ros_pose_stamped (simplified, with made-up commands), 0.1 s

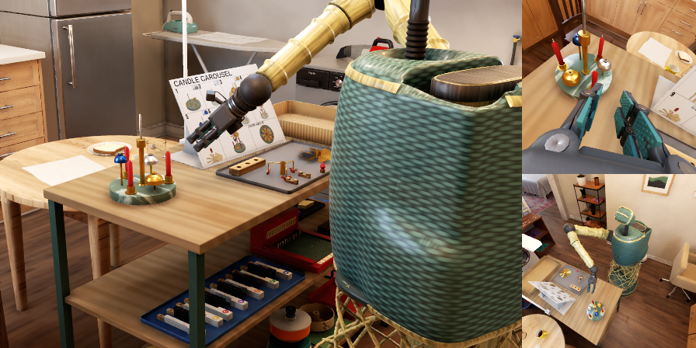R 705 96 156, 63 35 -69, 48 -88 0, 32. Base. Camera -852 1111 708, 74 -59 -33, -62 -79 2
pose: {position: {x: 0.7047, y: 0.0957, z: 0.1563}, orientation: {x: -0.891, y: -0.228, z: -0.381, w: 0.099}}
gripper: {position: 0.0319}
base: {forward: 0.0000, left: 0.0000, turn_left: 0.000}

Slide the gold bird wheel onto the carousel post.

pose: {position: {x: 0.6973, y: 0.0453, z: 0.1521}, orientation: {x: -0.892, y: -0.234, z: -0.374, w: 0.100}}
